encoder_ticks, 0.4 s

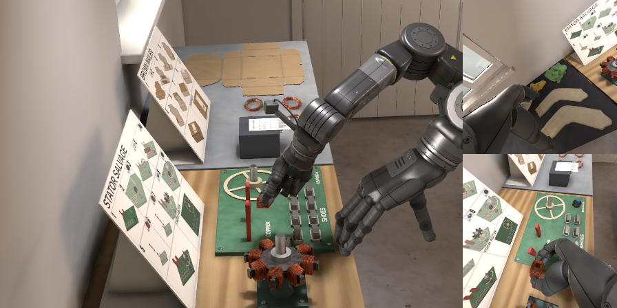R joints 135 30 -125 85 -90 71 -15, 676 -211 137, 57 35 -74, -8 -88 -47, 30, tips 15 26 124, 23 70 125, 5 70 124, -10 42 56, -22 42 51. L joints 136 51 -76 91 -93 101 -141, 528 282 360, -1 0 -100, -100 0 1, 96, tips 15 12 123, 21 -106 124, 4 -106 125, -13 -107 122, -28 -104 102. Torso joints 140. Base. Camera 723 1145 939, 1 -89 -45, -100 1 -5
3584,2391,625,3020,1024,2851,1872,30,15,26,124,23,70,125,5,70,124,-10,42,56,-22,42,51,3590,2634,1188,3082,992,3195,441,96,15,12,123,21,-106,124,4,-106,125,-13,-107,122,-28,-104,102,140,0,0,2048

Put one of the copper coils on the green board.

3536,2280,608,2892,896,3009,1734,15,17,44,119,22,62,124,6,63,122,-10,42,56,-21,42,51,3595,2632,1190,3079,993,3199,440,96,15,12,123,21,-106,124,4,-106,125,-13,-107,122,-28,-104,102,138,0,0,2048
